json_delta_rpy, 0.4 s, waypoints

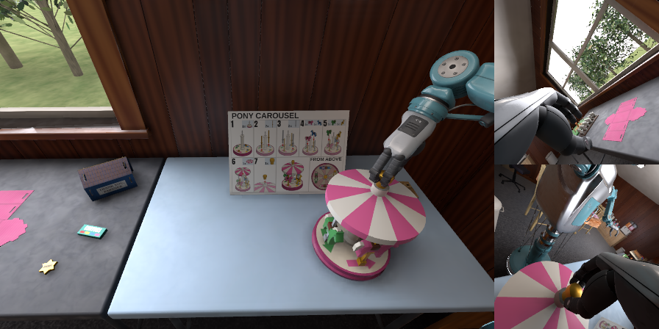R 352 -452 294, -1 0 -100, -19 98 0, 23, tips 14 28 124, 22 65 125, 4 67 125. L 388 484 257, 57 31 -76, -67 -36 -65, 38, tips 15 -20 125, 21 -74 126, 4 -74 126. Base. Head -22 41. Camera 134 -31 647, 70 -28 -66, -37 -93 0

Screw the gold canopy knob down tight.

{"right": {"position": {"x": 0.3, "y": 1.2, "z": -2.1}, "rotation": {"roll": -0.1, "pitch": -0.1, "yaw": -12.8}, "grip": 0.09, "thumb": {"thumb_x": 5.8, "thumb_y": 29.3, "thumb_z": -11.2}, "index": {"index_x": -1.9, "index_y": -17.8, "index_z": -6.2}, "middle": {"middle_x": 0.4, "middle_y": -10.7, "middle_z": -4.0}}, "left": {"position": {"x": 0.4, "y": 0.0, "z": -0.1}, "thumb": {"thumb_x": -0.1, "thumb_y": -0.1, "thumb_z": 0.0}, "index": {"index_x": 0.0, "index_y": -0.1, "index_z": 0.0}, "middle": {"middle_x": 0.0, "middle_y": -0.1, "middle_z": 0.0}}, "base": {"forward": 0.1, "left": -0.1, "turn_left": 0.0}}
